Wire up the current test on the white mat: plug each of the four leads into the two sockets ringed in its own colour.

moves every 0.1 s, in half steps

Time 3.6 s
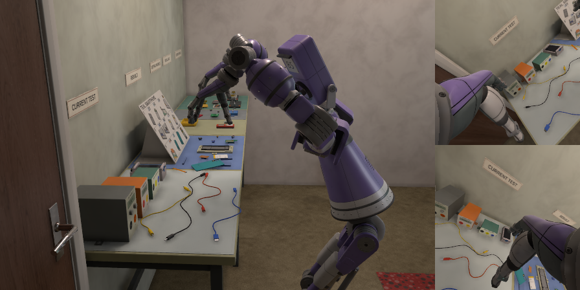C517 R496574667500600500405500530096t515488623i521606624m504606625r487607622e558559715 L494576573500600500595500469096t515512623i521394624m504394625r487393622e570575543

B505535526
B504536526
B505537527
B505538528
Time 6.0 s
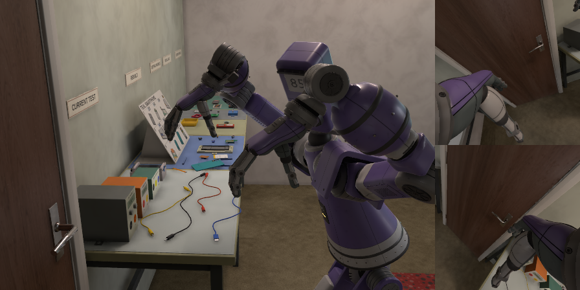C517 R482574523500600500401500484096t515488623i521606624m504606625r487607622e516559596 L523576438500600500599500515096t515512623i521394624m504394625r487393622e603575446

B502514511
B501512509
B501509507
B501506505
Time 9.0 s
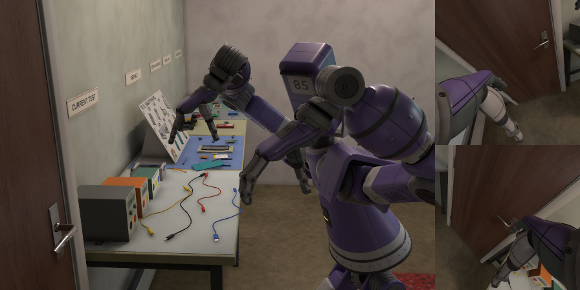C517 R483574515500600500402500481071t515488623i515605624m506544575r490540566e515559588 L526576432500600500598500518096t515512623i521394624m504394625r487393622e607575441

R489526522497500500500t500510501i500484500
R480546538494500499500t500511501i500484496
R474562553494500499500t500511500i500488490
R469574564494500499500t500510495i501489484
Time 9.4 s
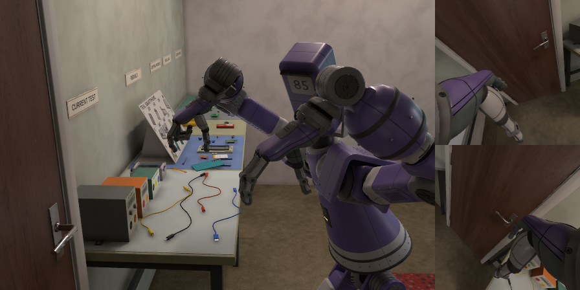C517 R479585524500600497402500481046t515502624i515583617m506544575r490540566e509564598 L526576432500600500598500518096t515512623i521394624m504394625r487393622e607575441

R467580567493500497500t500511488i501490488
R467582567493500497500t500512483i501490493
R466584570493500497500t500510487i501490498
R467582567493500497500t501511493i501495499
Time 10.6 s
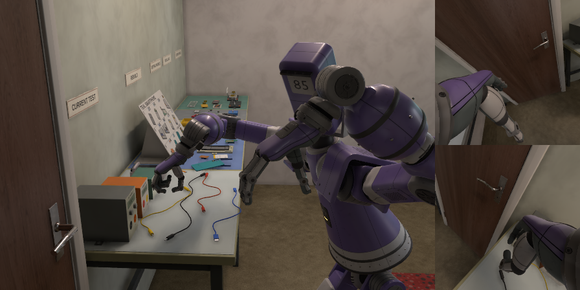C517 R458638567503598482402500481004t517532604i519559605m506543572r490540565e508601648 L526576432500600500598500518096t515512623i521394624m504394625r487393622e607575441

R468584569493500500500t500498501i499505502m500500501
R466584570493500497500e538534547
R465582569493500497500e535528539
R467580567493500500500
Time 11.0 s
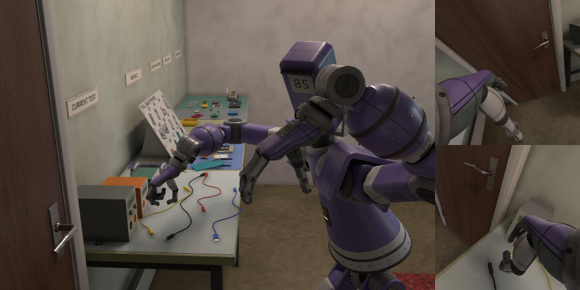C517 R451653579505597477402500481012t517528606i517566608m506543574r490541566e516609658 L526576432500600500598500518096t515512623i521394624m504394625r487393622e607575441

R468586569493500500500
R469574564493500500500
R473568556494500499500
R478552542
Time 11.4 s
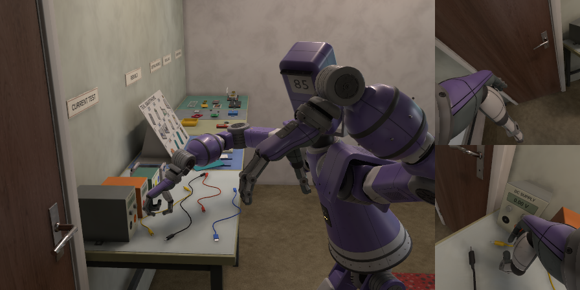C517 R444671594506596472402500480012t517528606i517566608m506543574r490541566e521615662 L526576432500600500598500518096t515512623i521394624m504394625r487393622e607575441

R485534528497502500500
R494514512
R499506506
hold
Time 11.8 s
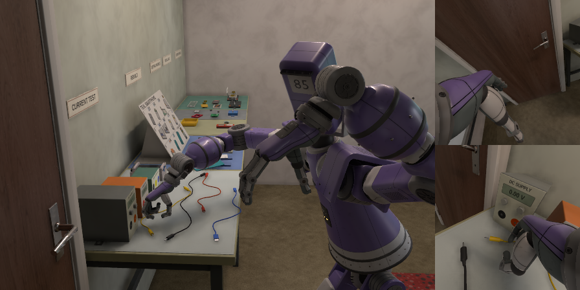C517 R443674596506596471402500481012t517528606i517566608m506543574r490541566e522617663 L526576432500600500598500518096t515512623i521394624m504394625r487393622e607575441

hold
R495504489500496500500
R491510480500494500500
R484518467500492500500
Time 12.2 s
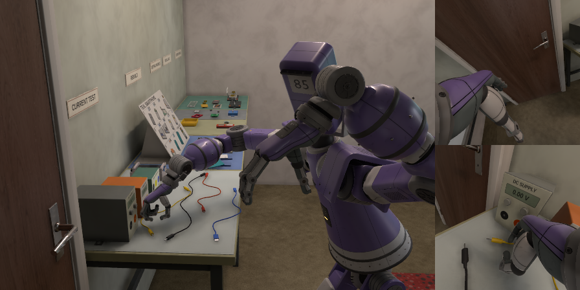C517 R442675594506596471402500478012t517528606i517566608m506543574r490541566e520617661 L526576432500600500598500518096t515512623i521394624m504394625r487393622e607575441

R480526461500490500500
R480532458500490500500
R484534467500492500500
R490528483
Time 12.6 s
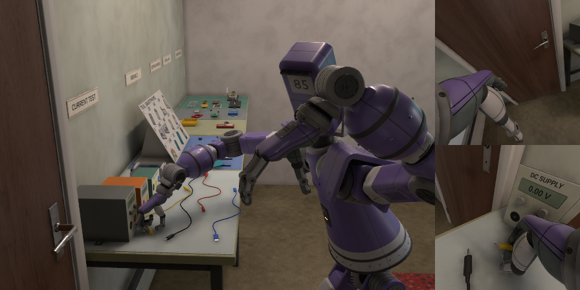C517 R438681586508596472404500472012t517528606i517566608m506543574r490541566e514621655 L526576432500600500598500518096t515512623i521394624m504394625r487393622e607575441

R495524493
R499514498
R500506500
Rt500505500i500495500
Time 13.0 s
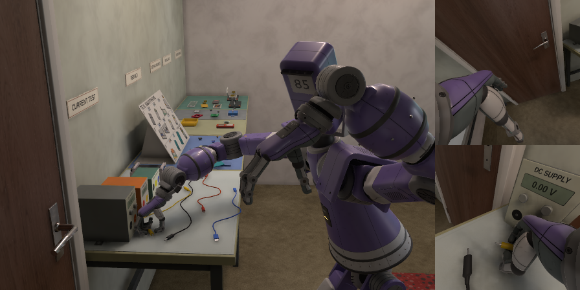C517 R438684586508596472404500472012t517528606i517566607m506543574r490541566e514622653 L526576432500600500598500518096t515512623i521394624m504394625r487393622e607575441

hold
hold
Ri501495500
hold
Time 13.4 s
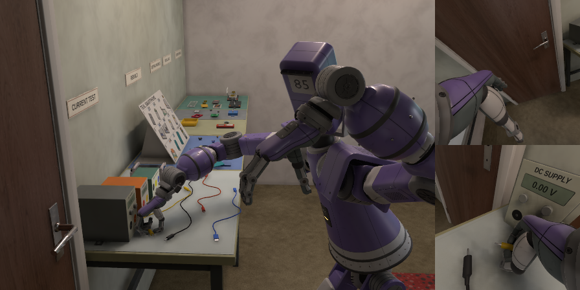C517 R438684585508596472404500472006t518531606i518561608m506543574r490541566e514622653 L526576432500600500598500518096t515512623i521394624m504394625r487393622e607575441

Rt500503500i501495500
Ri500495500
Rt500503500i500495500
Rt500500499i500499499
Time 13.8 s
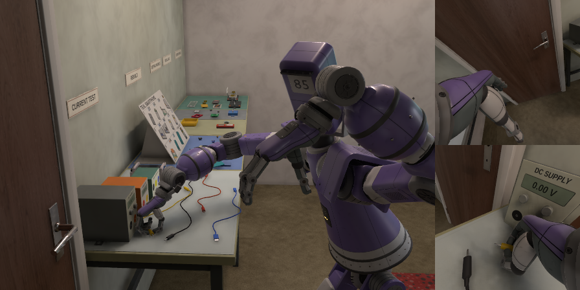C517 R438683585508596471404499472003t518533606i518557608m506543574r490541566e514622653 L526576432500600500598500518096t515512623i521394624m504394625r487393622e607575441

Rt501503499i501497498m500500498r500500498
Rt500506497i501494496m500500497r500500497
Rt500507498i501493497m500500497r500500497
Ri501493497m500500497r500500497
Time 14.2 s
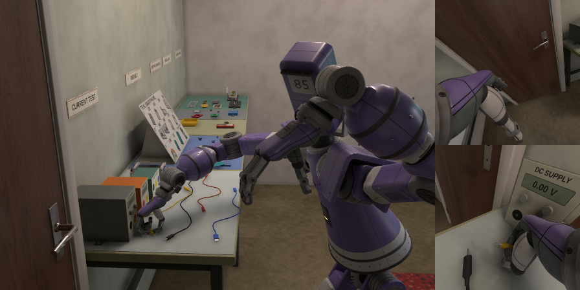C517 R438684585508596472404500472001t518534605i519557607m506543571r490541563e514622653 L526576432500600500598500518096t515512623i521394624m504394625r487393622e607575441

Rt500506498m500500497r500500497
Rt500507497i501492497m500500497r500500497
Rm500500497r500500497
hold
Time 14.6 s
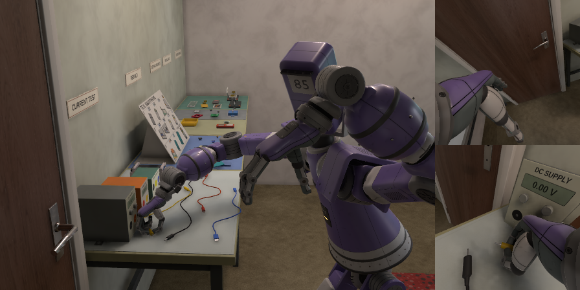C517 R438684585508596472404500472001t518534606i519557607m507543567r490541559e514622653 L526576432500600500598500518096t515512623i521394624m504394625r487393622e607575441

R501498502m500500497r500501497
R501484502
R501464502500506500500t500506498i501493497m500500497e501478509
R501446504500516500500t500503499i501496498m500501498r500501499
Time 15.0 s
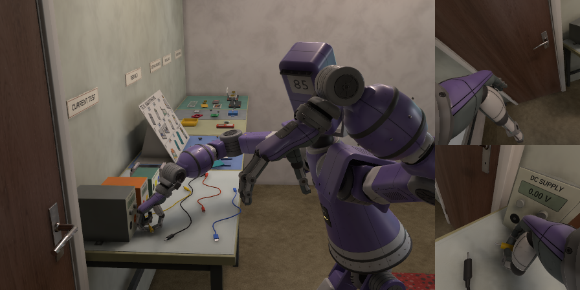C517 R438679586507596471403500475001t518534606i518557608m507544564r490542557e514620654 L526576432500600500598500518096t515512623i521394624m504394625r487393622e607575441

R503440508500524500500t500502499
R502438510500532500500t500503498m500501500r500501501
R502438513500538500500m500500501r500500501
R502438513500538500500
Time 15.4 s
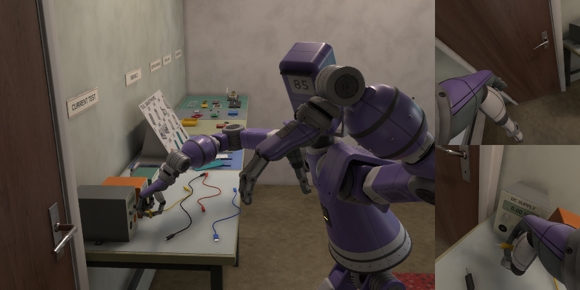C517 R438667588501596471400500495002t518534606i519557608m507545564r490543557e515615657 L526576432500600500598500518096t515512623i521394624m504394625r487393622e607575441

R503440515500538500500t501504498i501495497
R503444518500538500500t501505498i501494497m500501499r500500499
R502450523500538500500t500502499i500496498
R502458528500538500500m500501500
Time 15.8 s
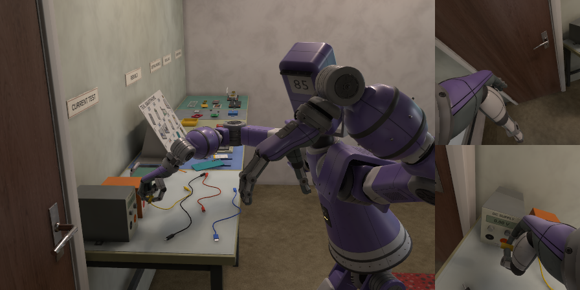C517 R438655592492595471403499523002t518534606i519557608m506545563r490543556e516611658 L526576432500600500598500518096t515512623i521394624m504394625r487393622e607575441

R504468534500538497500m500499501r500500501
R505472538500538497500i501496498
R505478545500538500500
R505484553500538500500
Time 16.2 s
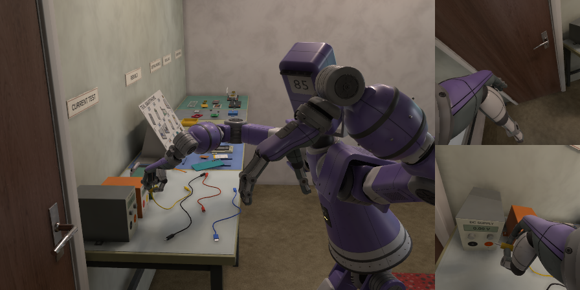C517 R439649601484595475415500553002t518534606i519557608m507544564r490543557e516609659 L526576432500600500598500518096t515512623i521394624m504394625r487393622e607575441

R505492555502538499500
R506498557502538499500e509490509
R505502560500538500500
R504506558500538500500
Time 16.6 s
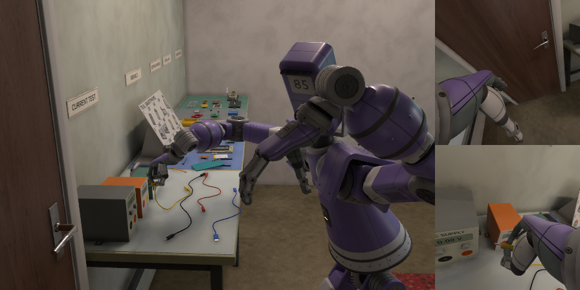C517 R440648612479595479430500572002t518534606i519557608m507544564r490543557e519608661 L526576432500600500598500518096t515512623i521394624m504394625r487393622e607575441

R504512554502538499500
R505516548502538499500
R505524545500538500500
R504528541500538500500
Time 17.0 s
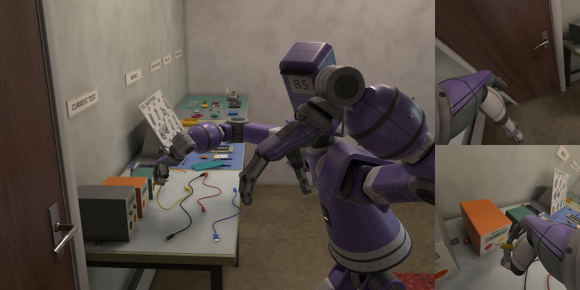C517 R441652625473595487456500590002t518534606i519557608m507544564r490543557e519609661 L526576432500600500598500518096t515512623i521394624m504394625r487393622e607575441

R504534537502538499500
R502538530502538499500
R501544526500538500500
R502550523500538500500
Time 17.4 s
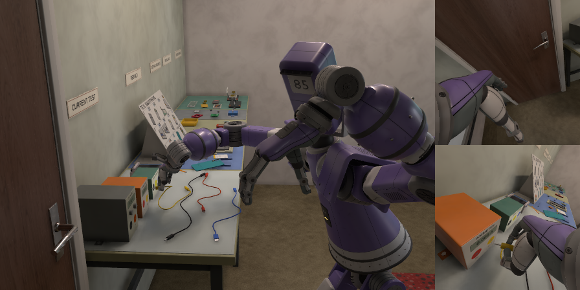C517 R441661631471596495483500599002t518534606i519557608m507544564r490543557e517612659 L526576432500600500598500518096t515512623i521394624m504394625r487393622e607575441

R503552518500534500500
R502552513501534502500
R500544510501528502500
R499532506502518499500
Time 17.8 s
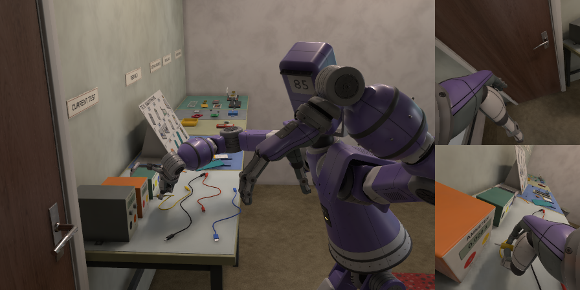C517 R441671634470595501505500600002t518534606i519557608m507544564r490543557e513617654 L526576432500600500598500518096t515512623i521394624m504394625r487393622e607575441

R501518504502512499500
R501508502
hold
R500500500
hold
R497500500499502498500
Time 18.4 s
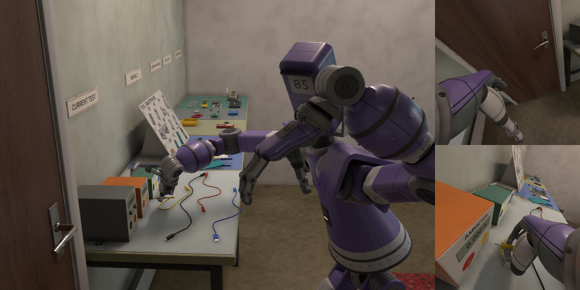C517 R441672635471596503509499600002t518534606i519557608m507544564r490543557e512618653 L526576432500600500598500518096t515512623i521394624m504394625r487393622e607575441

R493500500499506498500
R487500499499510498500
R483502500499516498500
R481502501498518497500
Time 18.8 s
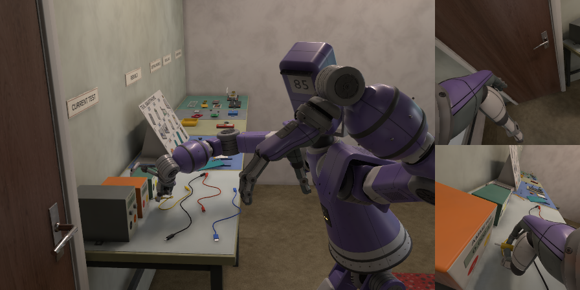C517 R440673635472596504514500599002t518534606i519557608m507544564r490543557e510618649 L526576432500600500598500518096t515512623i521394624m504394625r487393622e607575441

R481502501498516497500
R483500500499510498500
R487500499
R490500500500502500500
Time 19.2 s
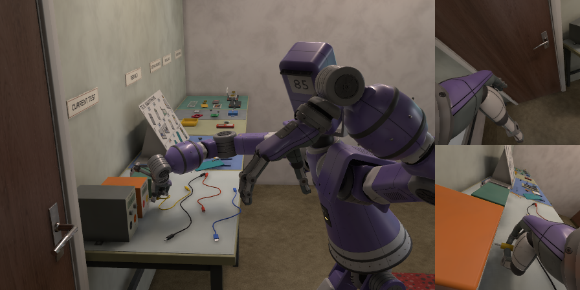C517 R436673635474596505524501597002t518534606i519557608m507544564r490543557e507618644 L526576432500600500598500518096t515512623i521394624m504394625r487393622e607575441

R490500502
R491500501
hold
hold
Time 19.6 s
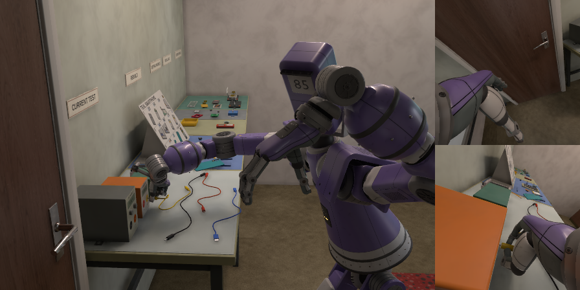C517 R434673635474597506524501597002t517534606i519557608m507544564r490543557e506618643 L526576432500600500598500518096t515512623i521394624m504394625r487393622e607575441

R494502499t501505498i501494497m500500501r500500501
R492502499t501509495i502490494
R490502500t502514492i503486491r499500500
R488500501t502516491i503484489m500501499r500500499
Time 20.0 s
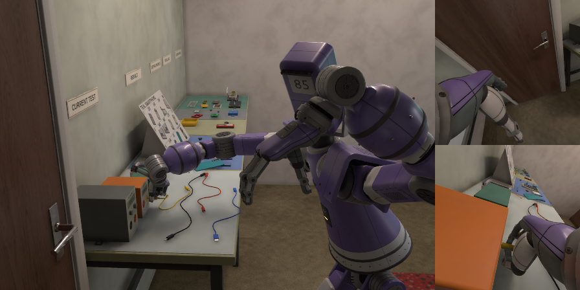C517 R433673635474596506525501597001t517535605i519557607m506544565r490543558e505619642 L526576432500600500598500518096t515512623i521394624m504394625r487393622e607575441

R490500500t503518490i503482489m500501498r500500498
Rt504520488i504481487
Rt505522487i505479486
Rt505522486
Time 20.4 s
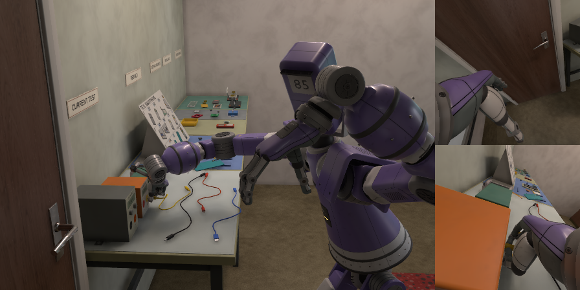C517 R433673635474596506524501597000t516535605i519556607m507545563r490543556e505618641 L526576432500600500598500518096t515512623i521394624m504394625r487393622e607575441

Rt503517490i503484490
R497500500t501506497i501494497
R500500500t500499500i501500500
Rt500499500i500501500
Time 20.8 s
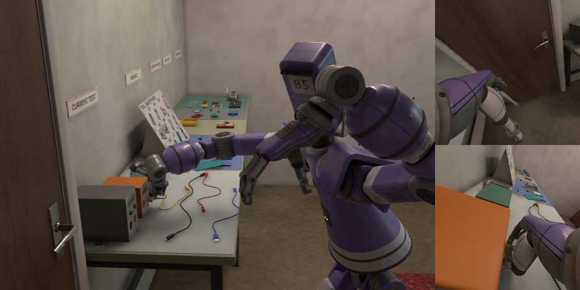C517 R433673635474596506524501597002t516535606i519557608m507545563r490543556e505618641 L526576432500600500598500518096t515512623i521394624m504394625r487393622e607575441

Rt500498500i500501499
Rt500497501i500501499
Rt500496500i500502499
R503500500t500497499i500502499
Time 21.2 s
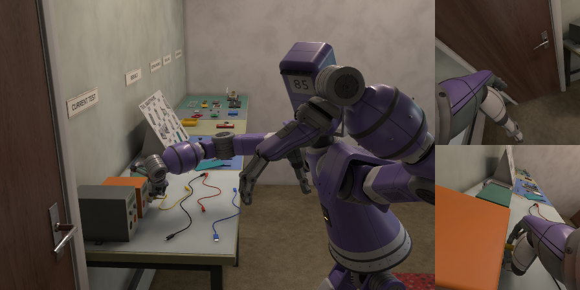C517 R433673635474596506524501597006t516531606i519559607m507545563r490543556e505618641 L526576432500600500598500518096t515512623i521394624m504394625r487393622e607575441

Rt500500499
R507500500501496502500t501501500i500502500m500499505r500499504
R513500498501490504500i499502501m500500506r500499505
R522498499501484509500t501500501m500500506r500499505
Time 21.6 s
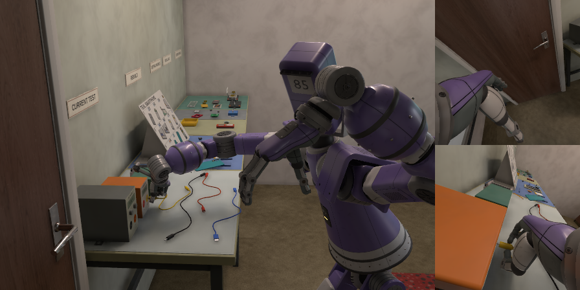C517 R434673635473596505521501598007t517531606i518562607m507544567r490542559e507618644 L526576432500600500598500518096t515512623i521394624m504394625r487393622e607575441

R526498499501480509500m500500505r500499505
R524498500500482507500m500500502r500499505
R519498499502488506500m500500502
R509500499501494504500m500500502
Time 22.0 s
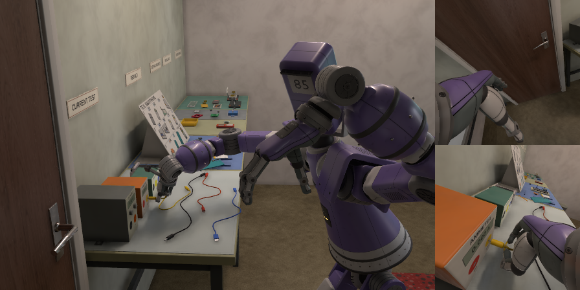C517 R439672635466594502509501600008t517531606i518563608m507544571r490540565e512618652 L526576432500600500598500518096t515512623i521394624m504394625r487393622e607575441

hold
hold
Rt500503500i500498500m500499501
Rt500505500i500495500
hold
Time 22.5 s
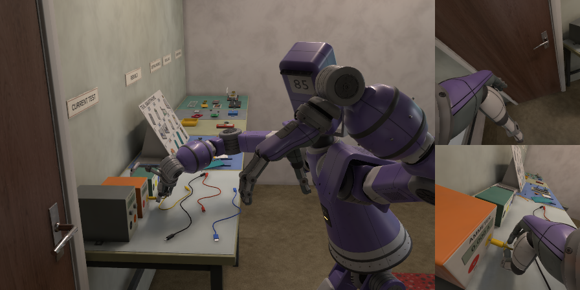C517 R439672635466594502508501600004t517533606i518561608m507543574r490540566e512618653 L526576432500600500598500518096t515512623i521394624m504394625r487393622e607575441

Ri500495500
Rt500502500i500495500
Ri500495500
Rt501502500i501495500
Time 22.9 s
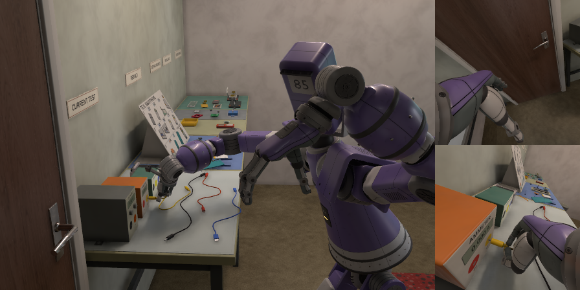C517 R439672635466594502508501600000t517536607i519555608m507543574r490540566e512618653 L526576432500600500598500518096t515512623i521394624m504394625r487393622e607575441

Rt500503500i500500499
hold
Rt500505499i500501499
Rt500505499
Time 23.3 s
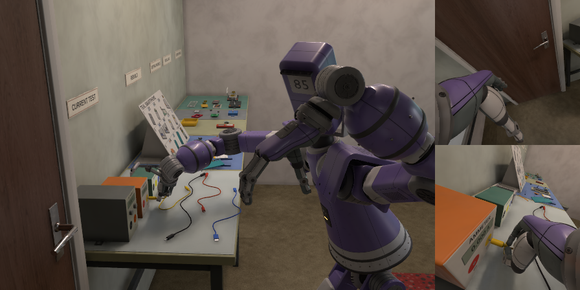C517 R439672635466594502508501600000t517539607i519556608m507543574r490540566e512618653 L526576432500600500598500518096t515512623i521394624m504394625r487393622e607575441

hold
Rt501505499
Rt501505499
Ri500499500
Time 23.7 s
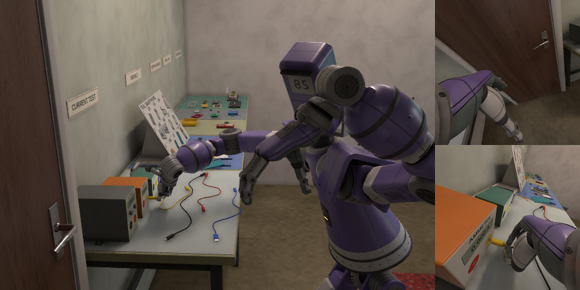C517 R439672635466594502508501600000t517541607i519557608m507543574r490540566e512618653 L526576432500600500598500518096t515512623i521394624m504394625r487393622e607575441

Rt501504497i501496498
Rt501505497i501495498m500500499r500500499
Rm500500497r500500497
Rt501505497i501495498
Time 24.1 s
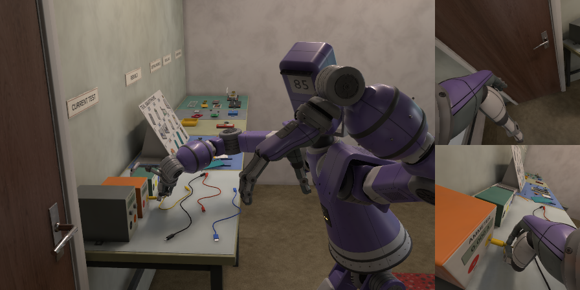C517 R439672635466594502508501600000t517542607i519556608m507543573r490540565e512618653 L526576432500600500598500518096t515512623i521394624m504394625r487393622e607575441

R497500500t501506496i501494497m500500497r500500497
Rm500500497r500501498
R492500499t502507495i501493496m500500497r500501498
R484498499t501508495r500501498
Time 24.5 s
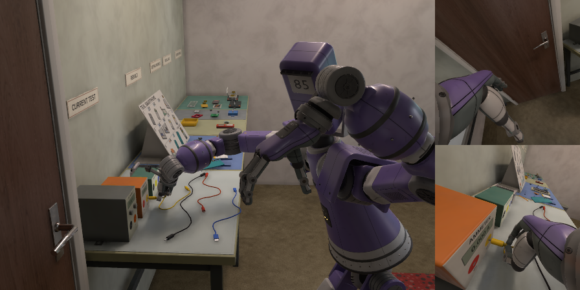C517 R439672635466594502508501600000t517542607i519556608m507543569r490541561e512618653 L526576432500600500598500518096t515512623i521394624m504394625r487393622e607575441

R480498499i501492496
R474498498t502507496i501493497
R472500498t502504497i501496498m500500501r500500501
R470500496i501495498r500499502
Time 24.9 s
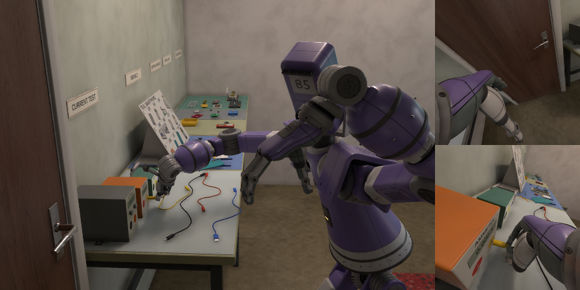C517 R437672635466594503509500600000t514542606i519557608m507543568r490542560e511618651 L527576432500600500598500518096t515512623i521394624m504394625r487393622e607575441

Rt504505497m500500502
Rt504506497i501494498
R474500498i501493497
Rt504507497i501492497
hold
R472498498t505508496i502491497m500500499
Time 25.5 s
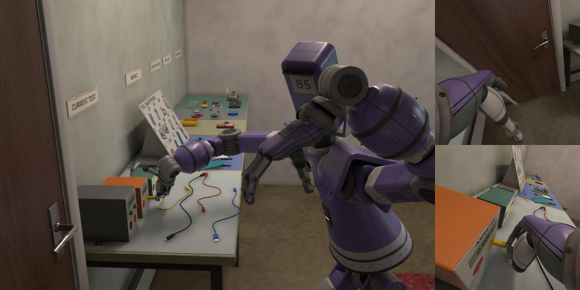C517 R437672635466594503509500600000t514542606i518557607m507543570r490541562e511618650 L527576432500600500598500518096t515512623i521394624m504394625r487393622e607575441

R470498499
R493504500500500500500t505509495i502490496r500500499
hold
Rt504509495i501492496
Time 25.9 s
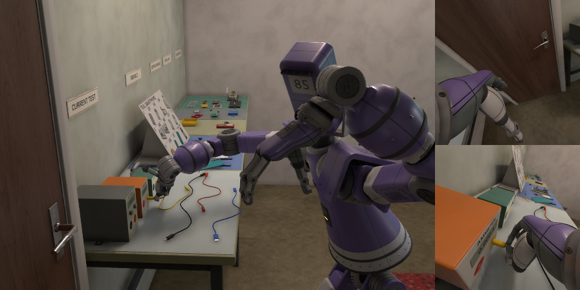C517 R436673635466594503509500600000t515542606i519556608m507543569r490541561e511618651 L526576432500600500598500518096t515512623i521394624m504394625r487393622e607575441

hold
hold
R497502500t504511494i501491495
R500502500t504507495i501493496
